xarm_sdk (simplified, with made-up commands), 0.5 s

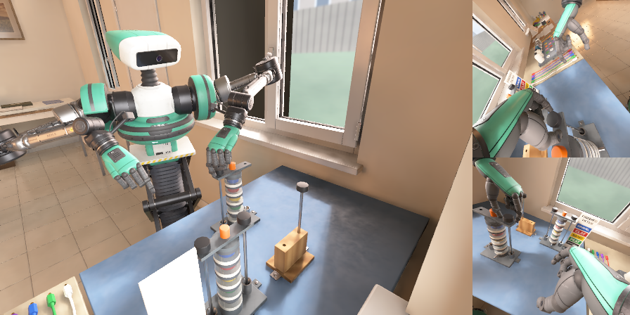R 416 -87 234, -10 31 -94, 94 34 1, 49, tips 15 3 124, 15 90 125, 6 44 75, -10 40 66, -22 39 59. L 457 135 249, -1 -1 -100, -54 84 -1, 24, tips 15 -20 124, 15 -74 125, 7 -44 68, -9 -40 61, -21 -39 54. Base. Camera 1095 -56 583, -85 33 -41, 38 92 -5
right.set_servo_cartesian([415.6, -86.6, 233.5, 179.4, -19.2, 110.3])
right.set_gripper_position(431)
right.move_thumb(14.6, 3.3, 124.0)
right.move_index(15.1, 90.1, 125.4)
right.move_middle(5.7, 43.9, 74.6)
right.move_ring(-9.7, 40.2, 65.6)
right.move_little(-21.5, 38.8, 59.3)
left.set_servo_cartesian([457.4, 134.7, 248.6, -179.6, -0.6, -147.4])
left.set_gripper_position(210)
left.move_thumb(15.4, -20.1, 124.3)
left.move_index(14.9, -74.2, 125.4)
left.move_middle(6.8, -43.6, 67.9)
left.move_ring(-9.4, -40.0, 60.5)
left.move_little(-21.2, -39.1, 54.1)
base.move(0.0, 0.0, 0.0)

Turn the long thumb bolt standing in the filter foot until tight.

right.set_servo_cartesian([415.7, -87.1, 233.6, 179.4, -19.2, 110.3])
right.move_thumb(14.7, 3.4, 124.0)
right.move_index(15.2, 90.3, 125.4)
right.move_middle(5.7, 44.0, 74.7)
right.move_ring(-9.7, 40.2, 64.9)
right.move_little(-21.4, 38.9, 59.3)
left.set_servo_cartesian([455.3, 133.9, 248.3, -180.3, -0.9, -103.3])
left.set_gripper_position(222)
left.move_thumb(15.1, -18.9, 124.3)
left.move_index(15.1, -73.9, 125.4)
left.move_middle(5.8, -43.4, 73.8)
left.move_ring(-9.4, -39.7, 64.6)
left.move_little(-21.0, -38.7, 58.9)
